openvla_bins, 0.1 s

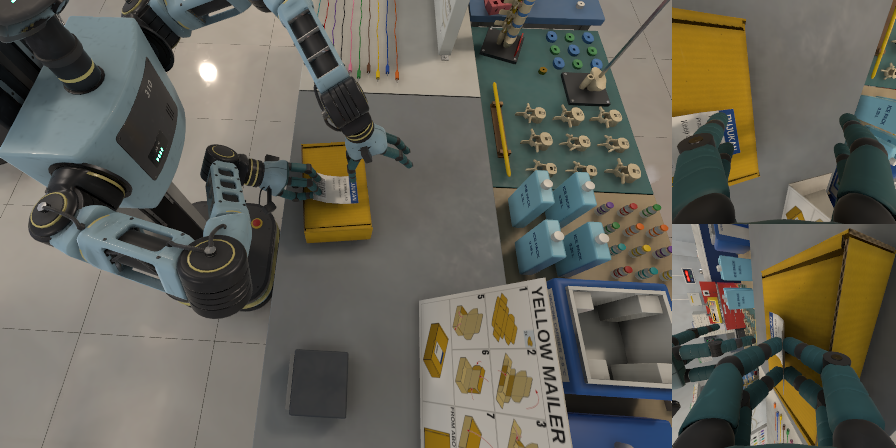R -50 -89 824, 87 14 47, -49 37 79, 0, tips 19 -8 130, 19 6 130, -19 6 131, -19 -7 131. L 98 -137 797, 37 34 86, 92 -21 -32, 112, tips 19 66 131, 19 -66 131, -19 -66 131, -19 66 131. Base. Camera 825, -1 -40 -92

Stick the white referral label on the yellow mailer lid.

128 128 128 128 128 128 0 128 128 128 128 128 128 128 128 128 128 128 128 127 131 133 128 128 128 255 128 128 128 128 128 128 128 128 128 128 128 128 128 128 128
